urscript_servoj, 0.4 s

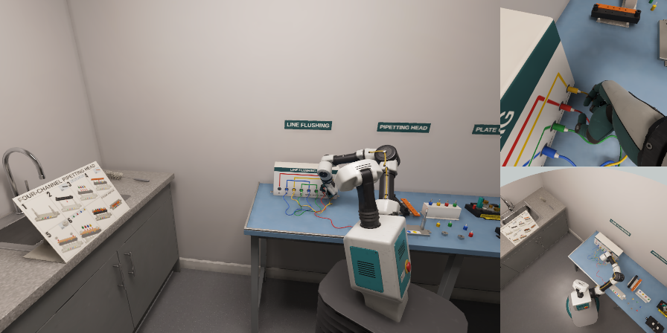R joints 3 133 99 -79 79 -2, 469 -472 66, 55 -24 -80, -78 -49 -38, 7, tips 18 32 106, 18 64 108, 7 43 75, -10 40 66, -21 39 59. Torso joints 135. Base. Camera -113 863 746, 62 -70 -34, -75 -66 0
servoj([0.0495, 2.3194, 1.7358, -1.3739, 1.3707, -0.0271])
rq_move(236)
set_thumb([0.018, 0.032, 0.106])
set_index([0.018, 0.064, 0.108])
set_middle([0.007, 0.043, 0.075])
set_ring([-0.010, 0.040, 0.066])
set_little([-0.021, 0.039, 0.059])
set_torso([0.135])
set_base([0.000, 0.000, 0.0000])

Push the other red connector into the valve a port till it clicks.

servoj([0.0688, 2.3269, 1.7472, -1.3638, 1.3845, -0.0272])
rq_move(239)
set_index([0.018, 0.062, 0.108])
set_base([0.000, 0.000, 0.0003])
